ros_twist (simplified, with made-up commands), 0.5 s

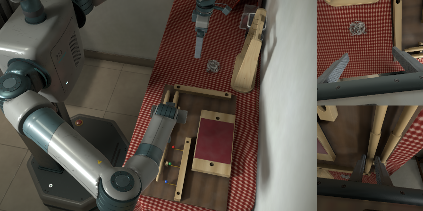R 499 32 41, -1 61 -79, -100 -2 0, 27. L 558 317 174, 0 0 -100, 1 -100 0, 128. Base. Camera 616 -713 1113, -13 58 -80, 97 22 0

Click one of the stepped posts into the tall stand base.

right_twist: {linear: {x: 0.000, y: 0.001, z: -0.009}, angular: {x: 0.00, y: 0.00, z: 0.00}}
right_gripper: {position: 0.000}
left_twist: {linear: {x: 0.000, y: 0.000, z: 0.000}, angular: {x: 0.00, y: 0.00, z: 0.00}}
left_gripper: {position: 0.128}
cmd_vel: {linear: {x: 0.000, y: 0.000}, angular: {z: 0.000}}
